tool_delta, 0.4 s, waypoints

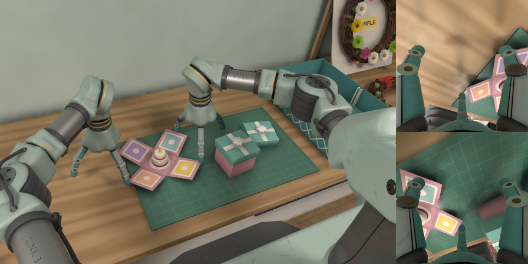R 52 685 719, 7 99 8, 88 -3 -48, 142, tips 0 -82 146, 71 41 146, -71 41 146. L -211 688 592, -3 100 -1, 12 2 99, 142, tips 0 82 147, 71 -41 147, -71 -41 147. Base. Camera 1540, 4 68 73, 100 -7 0

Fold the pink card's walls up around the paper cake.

R507520505500492516500t500500500i499499500m500500500 L500500500500500500500 B499500500
